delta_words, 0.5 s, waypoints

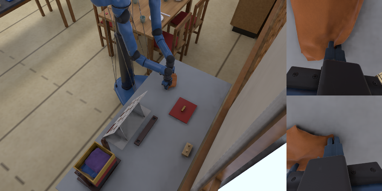R 211 1517 1158, 3 100 2, -66 3 -75, 2. L 243 1518 1300, 2 100 -1, -98 2 20, 5. Base. Camera 1531, 0 82 58, 100 0 0

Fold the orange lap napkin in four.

R right 1 up 8 away 1 cw 1 close 2 L right 2 up 9 away 1 tipaway 0 open 2 B500500500
